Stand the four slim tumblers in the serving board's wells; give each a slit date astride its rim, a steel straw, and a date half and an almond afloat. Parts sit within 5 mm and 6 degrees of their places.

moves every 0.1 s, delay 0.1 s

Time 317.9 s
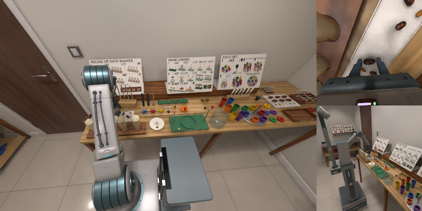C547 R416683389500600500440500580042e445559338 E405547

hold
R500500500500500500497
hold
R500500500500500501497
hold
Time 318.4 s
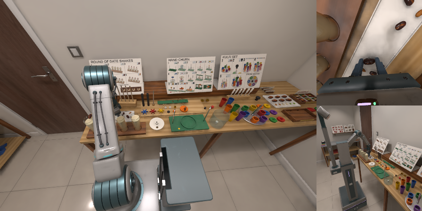C547 R416683389500600500440500580036e445559338 E405547

hold
hold
R500488499500501499500
R501476499500505500500
R503473499501518500500
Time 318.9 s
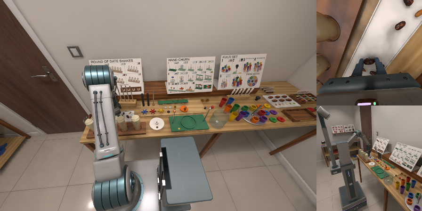C547 R416682389500600500440500580034e445558337 E405547

R506478499500531500500
R506481498500538500500
R507482498500540500500
R508481498500541499500
R508481498500541499500
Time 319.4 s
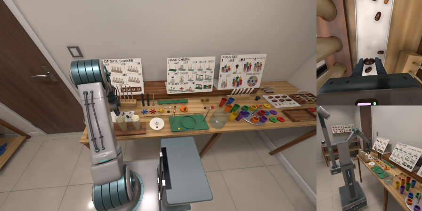C547 R419670388500600500490500600034e444550329 E405547

R507481497500540500500
R507481497500540500500
R508482496500541500500
R508482496500541500500
R508482495500540500500
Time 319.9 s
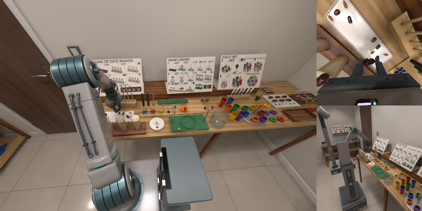C547 R423660387500600500561500579034e440544321 E405547

R508481495500540500500
R508482494500541500500
R508483493500541500500
R508483492499540499500
R508483492499540499500
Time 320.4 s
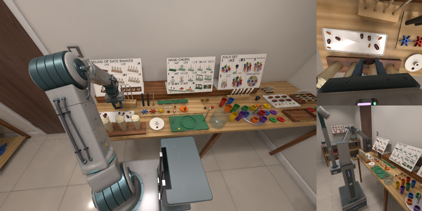C547 R427650384500600501599500515034e437540313 E405547

R508485490500541500500
R508487487500541500500
R508489485500540500500
R507491484500540500500
R506494483500541499500
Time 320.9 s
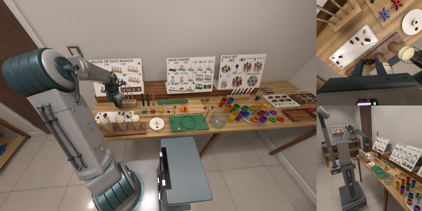C547 R432642378500600500583500444034e436535305 E405547

R505497482500541499500e500493485
R504502482500539500500
R504504483500535500500
R502504487500527500500
R500502492500517500500
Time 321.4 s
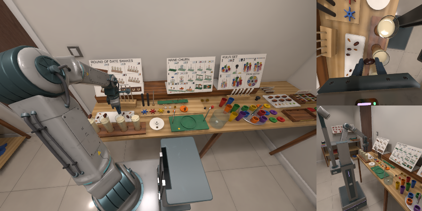C547 R434642369500600500525500403034e435532297 E405547

R501501496500508500500
R500501498500503500500
R500500500
hold
hold
